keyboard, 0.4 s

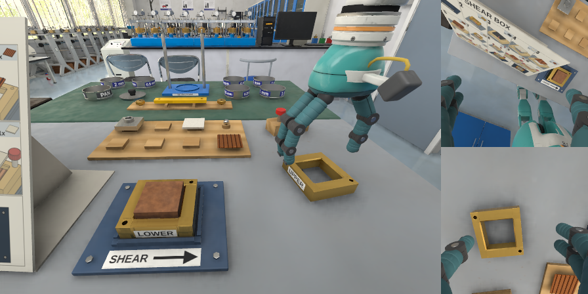R 161 165 253, 0 100 0, -98 0 -18, 102, tips 0 -60 145, 12 59 147, -12 59 146. L -353 -168 183, 0 100 0, 91 0 42, 126, tips 0 75 145, 12 -74 147, -12 -74 147. Base. Head -25 33. Camera 257, 0 54 84, 100 0 0

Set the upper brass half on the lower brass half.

R> d24 f25 w27 q3
